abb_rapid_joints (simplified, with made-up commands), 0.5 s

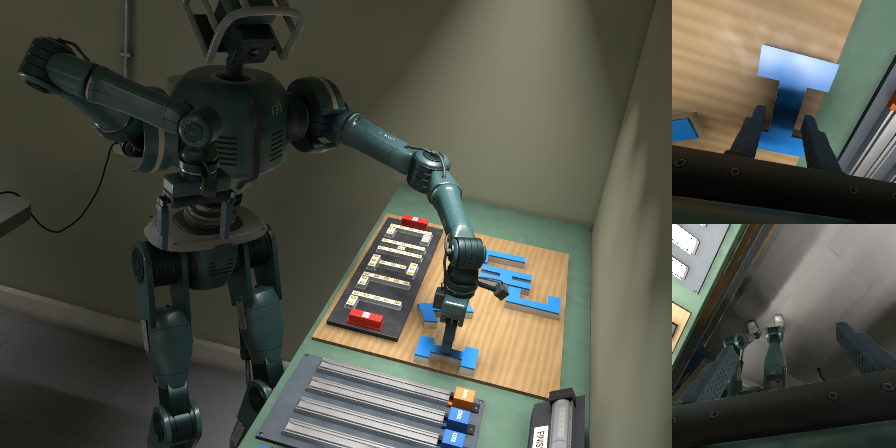R joints -30 133 38 110 -56 78 -138, 406 -265 288, 0 0 -100, 0 -100 0, 110. L joints 80 26 -91 52 -94 81 68, 604 230 53, -1 1 -100, 65 -76 -1, 41. Torso joints 448. Base. Camera 1643 -891 977, -72 55 -42, 56 82 12
T_ROB_R: MoveAbsJ [-30.0,132.7,38.3,110.3,-55.7,78.4,-138.4], v10, fine, tool0;
T_ROB_R: g_MoveTo 110.0;
T_ROB_L: MoveAbsJ [79.9,25.6,-90.9,52.2,-94.2,81.1,67.9], v10, fine, tool0;
T_ROB_L: g_MoveTo 40.7;
Set_torso [448.2];
Set_base [0.0,0.0,0.0];

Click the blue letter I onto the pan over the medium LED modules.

T_ROB_L: MoveAbsJ [79.2,24.8,-91.0,50.9,-94.7,80.0,67.4], v20, fine, tool0;
